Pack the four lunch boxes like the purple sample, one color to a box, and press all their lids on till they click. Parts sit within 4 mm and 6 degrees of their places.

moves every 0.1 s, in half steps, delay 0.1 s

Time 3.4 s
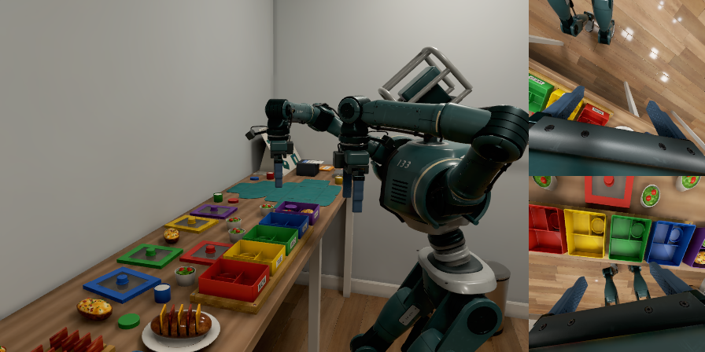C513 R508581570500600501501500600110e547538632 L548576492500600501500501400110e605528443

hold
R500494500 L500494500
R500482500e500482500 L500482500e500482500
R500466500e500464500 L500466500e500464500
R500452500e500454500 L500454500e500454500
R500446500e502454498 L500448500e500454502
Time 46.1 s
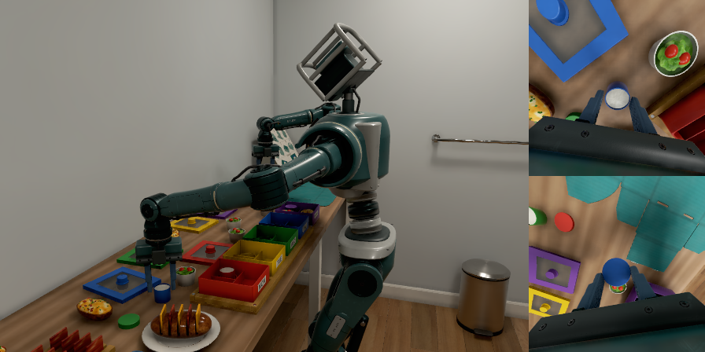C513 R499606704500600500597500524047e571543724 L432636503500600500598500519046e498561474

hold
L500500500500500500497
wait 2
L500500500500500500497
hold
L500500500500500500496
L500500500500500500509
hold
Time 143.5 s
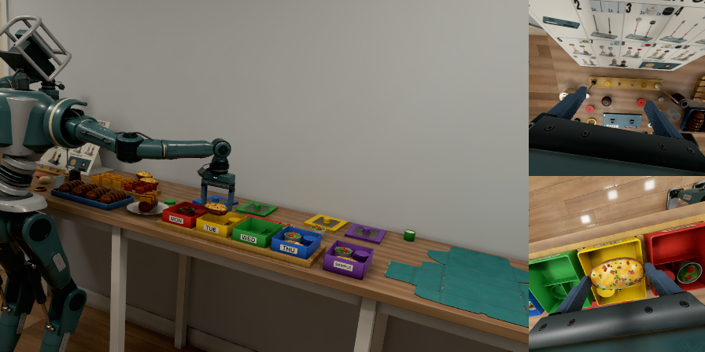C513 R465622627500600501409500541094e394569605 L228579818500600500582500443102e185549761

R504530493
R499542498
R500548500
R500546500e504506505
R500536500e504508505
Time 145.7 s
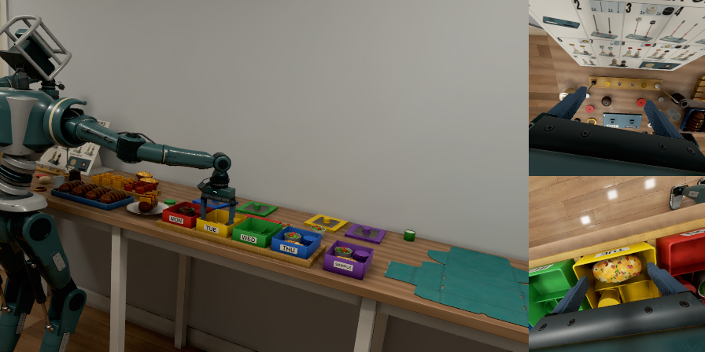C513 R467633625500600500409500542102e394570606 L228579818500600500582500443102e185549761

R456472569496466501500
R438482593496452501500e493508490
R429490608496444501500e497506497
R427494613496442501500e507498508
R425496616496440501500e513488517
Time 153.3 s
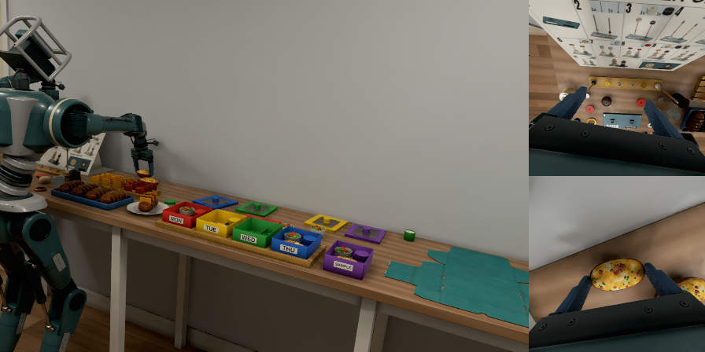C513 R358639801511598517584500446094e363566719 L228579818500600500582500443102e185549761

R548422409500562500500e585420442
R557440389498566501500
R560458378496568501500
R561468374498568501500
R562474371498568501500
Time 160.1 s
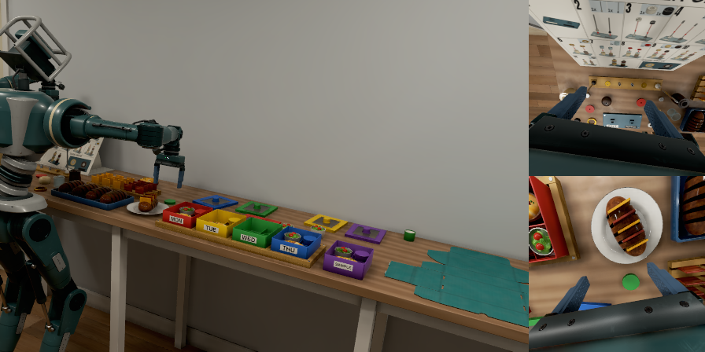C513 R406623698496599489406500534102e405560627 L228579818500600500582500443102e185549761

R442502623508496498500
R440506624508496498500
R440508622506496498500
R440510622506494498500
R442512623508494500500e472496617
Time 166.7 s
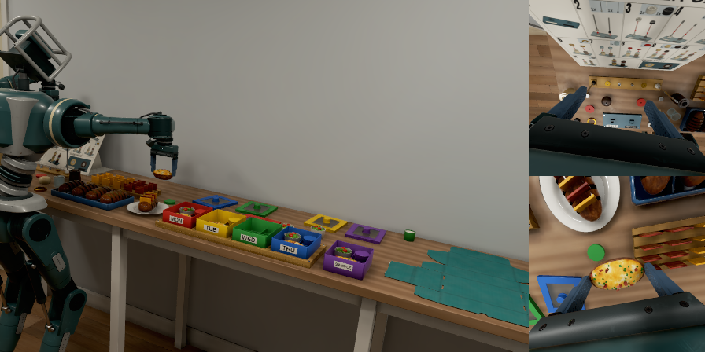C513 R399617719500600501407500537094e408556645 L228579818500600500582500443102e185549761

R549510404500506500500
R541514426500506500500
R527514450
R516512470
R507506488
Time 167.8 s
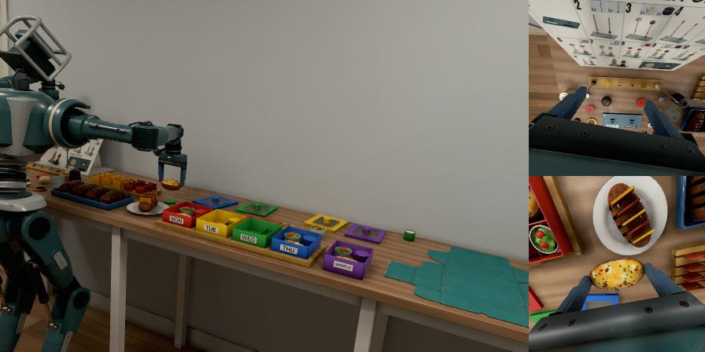C513 R412620694500600500409500541094e402562620 L228579818500600500582500443102e185549761

B490489501
B484483501
B480477501
B476473501
B472469501
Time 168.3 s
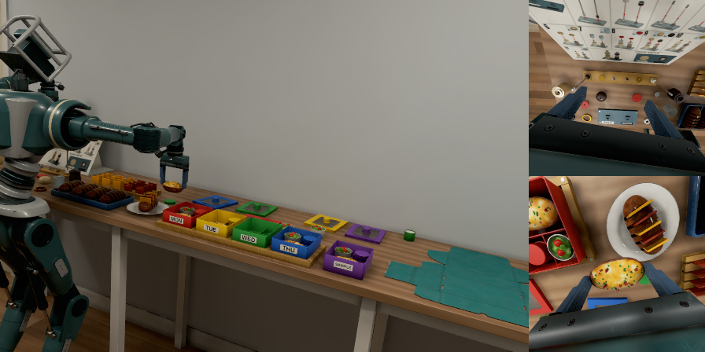C513 R417620684500600500409500541094e406561612 L232579808500600500582500443102e189549753

B469467501
B468466501
B468465501
B468465501
B469466502
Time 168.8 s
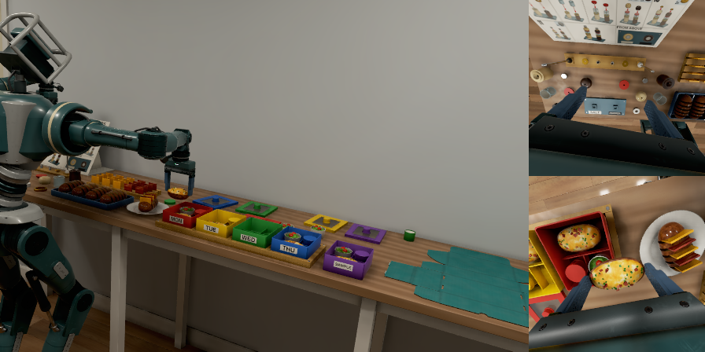C513 R426620661500600500409500541094e416561590 L242579784500600500583500444102e198549730

B471468502
B473471501
B477475500
B482480500
B487485501
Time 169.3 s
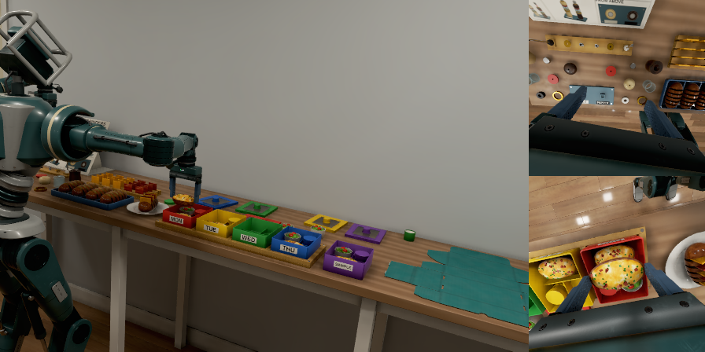C513 R435620642500600500408500540094e425562570 L250579764500600500583500444102e207549709

B492491501
hold
B499498500
B500494500
B500488500
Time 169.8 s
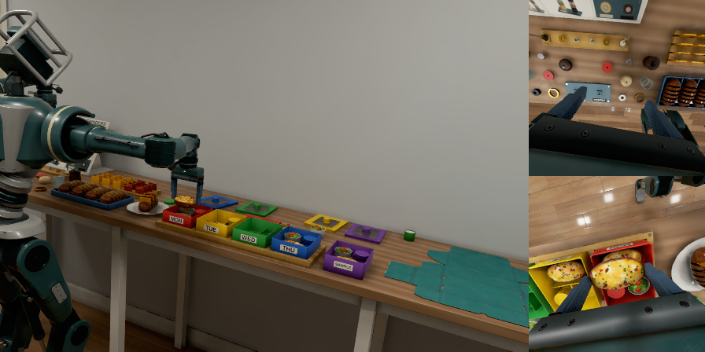C513 R437620639500600500408500540094e428561564 L251579760500600500583500444102e209549703

B500483500
B499480500
B499476499
B499473499
B499469500
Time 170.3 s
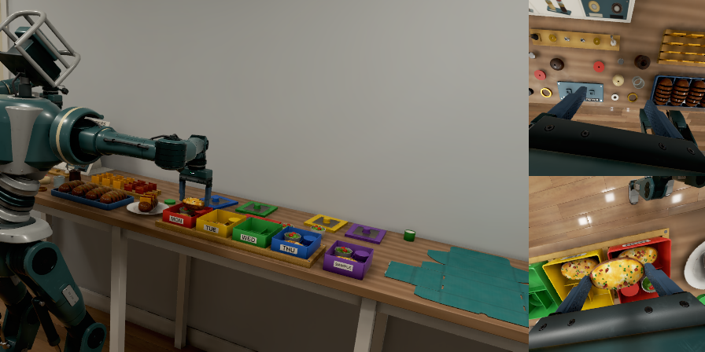C513 R445620635500600500408500540094e436561560 L260579757500600500583500444102e218549699

B499467500
B499465500
B499464500
B499463500
B500462500
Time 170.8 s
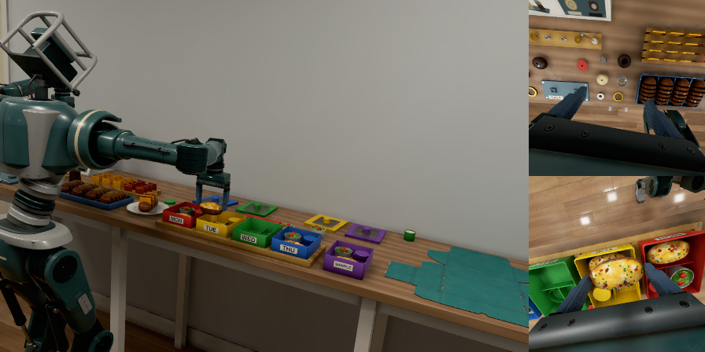C513 R463620626500600500408500540094e452561553 L278579748500600500583500444102e234549692

B500463500
B499463500
B499465499
B499467499
B499469500
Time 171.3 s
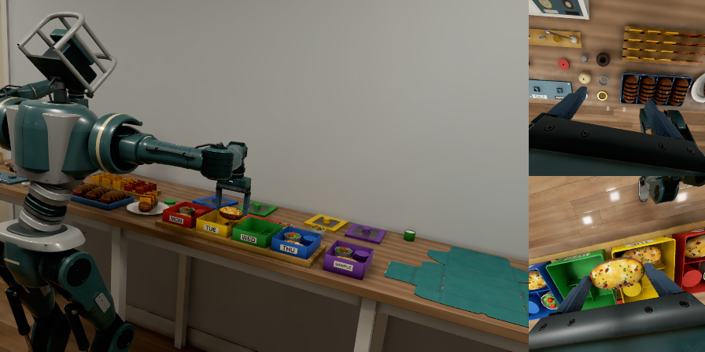C513 R480620618500600500409500540094e471561544 L295579740500600500583500444102e253549683

B499472500
B500475500
B500479500
B500483500
B499487500
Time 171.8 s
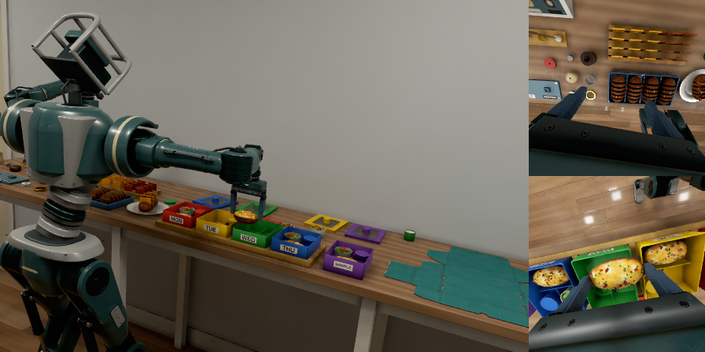C513 R494621612500600500409500540094e484561538 L309579734500600500583500444102e266549677

B499491500
B500496500
B504499500
B510500500
B512499500
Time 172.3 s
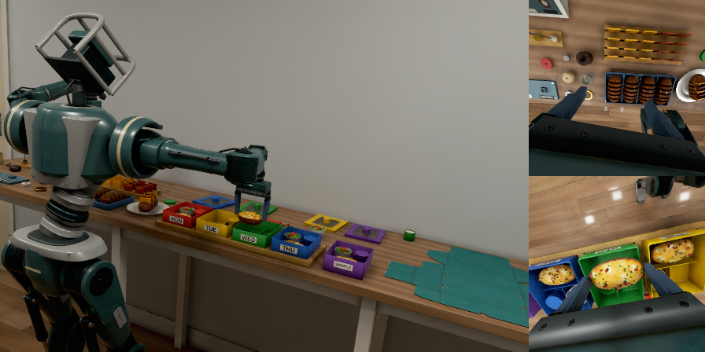C513 R497620611500600500409500540094e488561536 L312579733500600500583500444102e270549676

B508499500
hold
hold
hold
hold
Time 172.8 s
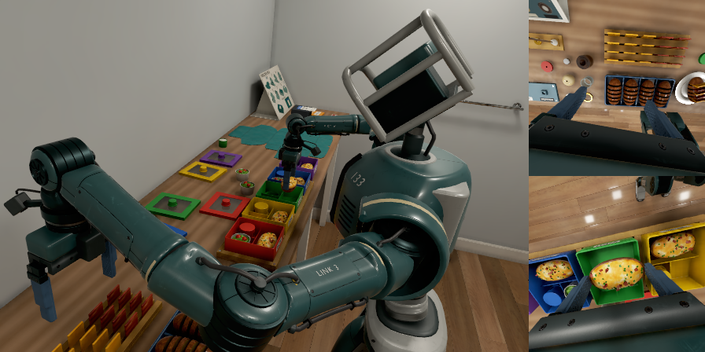C525 R532655569500600500472500404094e606597570 L435614369500600500545500590102e497584335

hold
hold
hold
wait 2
R507504507500502500500
R514508514
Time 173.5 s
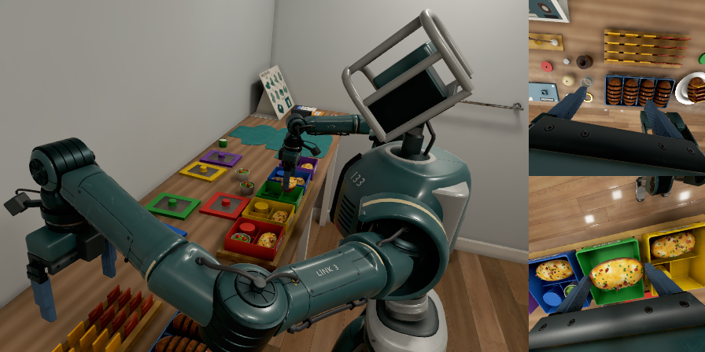C525 R532656569500600500472500404094e606597569 L435614369500600500545500589102e497584335

R517514516500504500500
R512518510
R505530505
R500542502
R500548500
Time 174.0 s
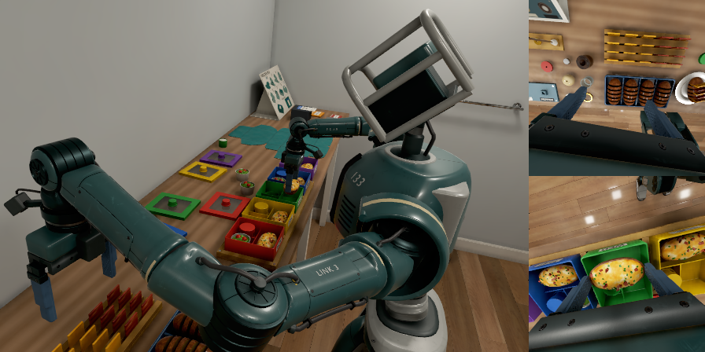C525 R534660572500600500470500405094e609597569 L435614369500600500545500589102e497584335

R500546500
R500538500
R500528500
R500516500
R500508500
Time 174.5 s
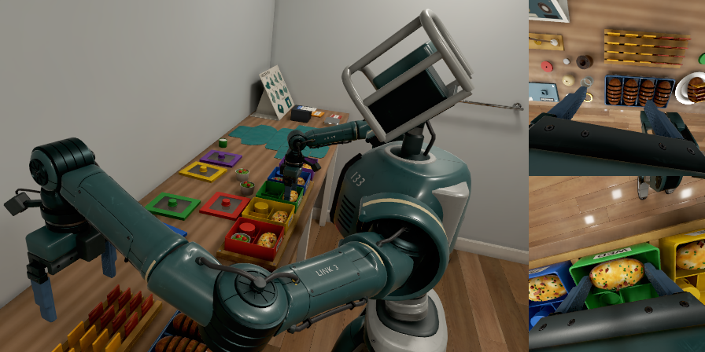C525 R534672572500600500470500405094e607597569 L435614369500600500545500589102e497584335

hold
hold
hold
R500500500500500500510
R500500500500500500508
hold
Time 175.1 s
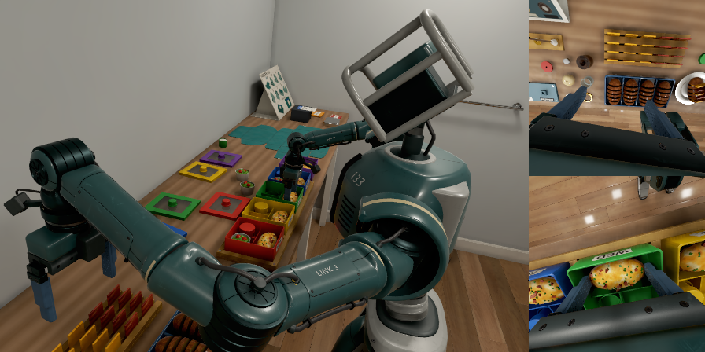C525 R534673572500600500470500405096e606598569 L435614369500600500545500589102e497584335

hold
hold
hold
R500486500
R500472500
R500460500
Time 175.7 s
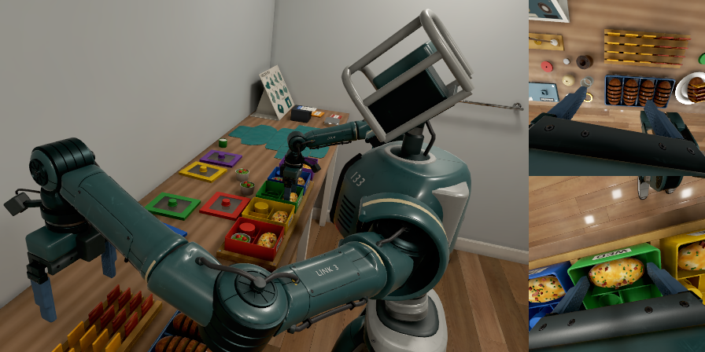C525 R534671572500600500470500405102e607597569 L435614369500600500545500589102e497584335

R496452503
R478446515500494500500
R452444532500488500500
R425452550500482500500
R406470563500478500500
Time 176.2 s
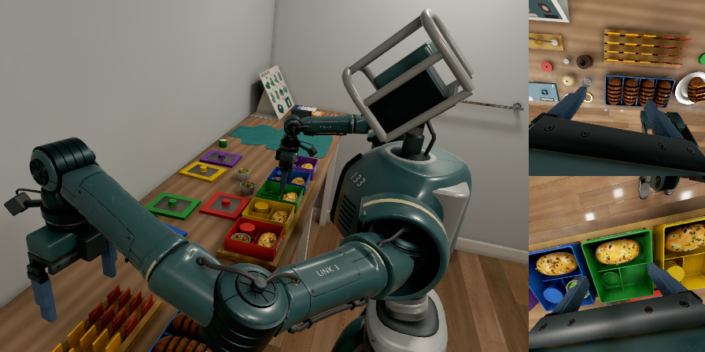C525 R527657577500600500476500403102e604596570 L435614369500600500545500589102e497584335

R399496568500478500500e389480505
R403520565500480500500e386486497
R419538555502482500500e401498491
R443550539502486500500
R467544523502490502500
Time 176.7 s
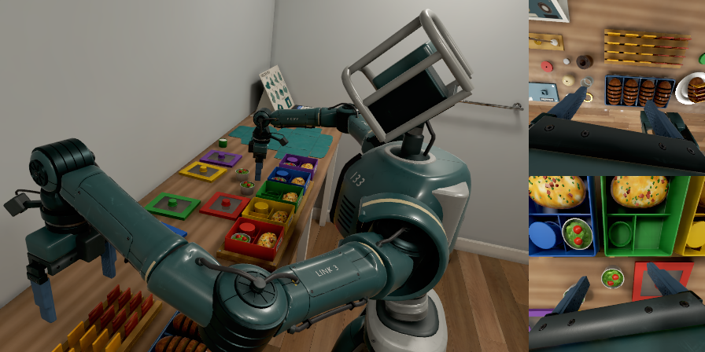C525 R505659592501600499493499400102e576593571 L435614369500600500545500590102e497585335

R484532513502494502500
R495514507
R498504502
hold
R500502500
hold
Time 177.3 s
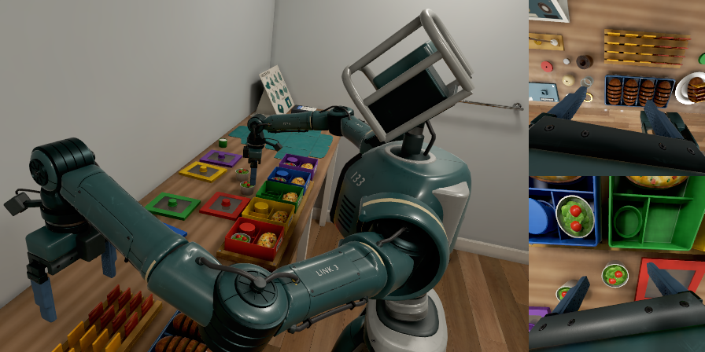C525 R500666595500600500498500400102e569596569 L435614369500600500545500589102e497584335

hold
hold
R493504505500498500463
R487506508
R483510509
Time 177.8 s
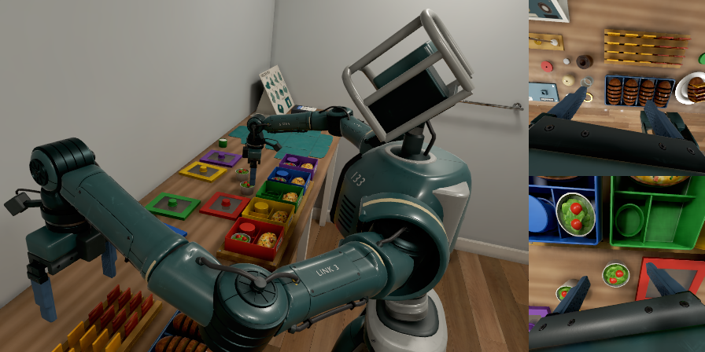C525 R500666596500600500498500400099e568596569 L435614369500600500545500589102e497584335

R485512508
R489514506
R495518505
R496526503
R498528500
